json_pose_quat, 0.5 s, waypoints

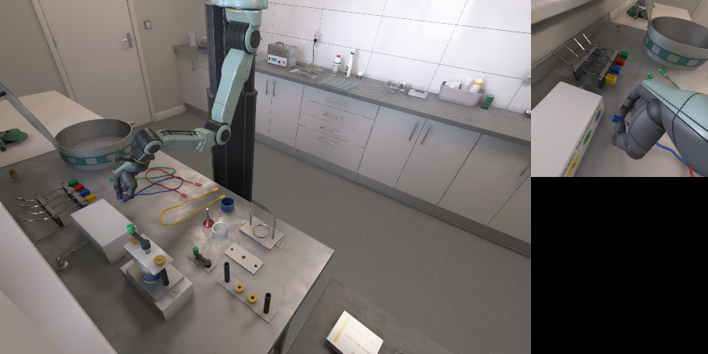R 383 -545 67, 42 -20 -88, -81 -52 -26, 0, tips 21 43 127, 25 68 130, 8 54 76, -13 52 68. Base. Camera 1232 -342 745, -74 32 -59, 35 94 7
{"arm": {"position": [0.383, -0.545, 0.067], "rotation": [0.019, -0.840, 0.487, -0.239], "gripper": 0.000, "thumb": [0.021, 0.043, 0.127], "index": [0.025, 0.068, 0.130], "middle": [0.008, 0.054, 0.076], "ring": [-0.013, 0.052, 0.068]}, "base": [0.000, 0.000, 0.000]}

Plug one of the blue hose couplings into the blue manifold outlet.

{"arm": {"position": [0.386, -0.552, 0.047], "rotation": [0.067, -0.837, 0.524, -0.139], "thumb": [0.027, 0.071, 0.110], "index": [0.031, 0.041, 0.111], "middle": [0.008, 0.053, 0.077], "ring": [-0.013, 0.051, 0.068]}}
